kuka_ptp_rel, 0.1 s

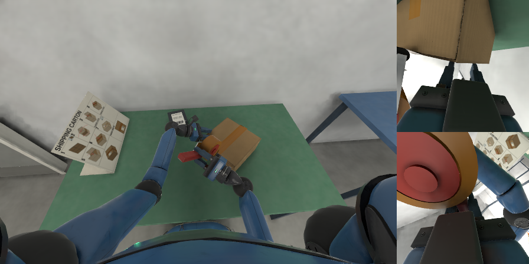R joints -9 -27 128 93 -42 48, 398 -14 289, 61 77 18, -45 53 -72, 26. L joints -14 26 69 62 -74 103, 592 -109 147, 9 -90 -43, 99 10 1, 40. Torso joints 680. Base. Camera 99 -4 819, 61 -5 -79, -7 -100 0

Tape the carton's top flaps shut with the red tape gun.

R: PTP_REL {A1 -0.98, A2 -0.26, A3 -1.88, A4 1.68, A5 0.60, A6 -5.48}
R: GRIP(0.0)
